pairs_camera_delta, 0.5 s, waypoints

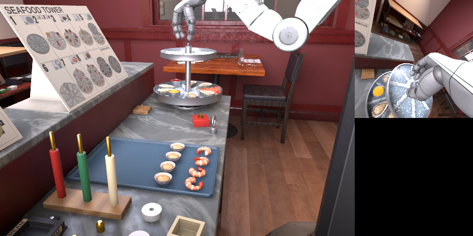R 29 -330 1122, 1 90 44, -60 -35 72, 39, tips 19 27 149, 31 85 150, 8 85 150, -13 48 80. Base. Camera 404, 0 -93 -36

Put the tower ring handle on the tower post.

position x=+25 y=+133 z=-128 rotation rx=-3.3 ry=-22.2 rz=-9.1 grip=+1 thumb thumb_x=+0 thumb_y=+0 thumb_z=+0 index index_x=+0 index_y=+1 index_z=+0 middle middle_x=+0 middle_y=+0 middle_z=+0 ring ring_x=+0 ring_y=+0 ring_z=+0 | base forward=+0 left=+0 turn_left=+0.0
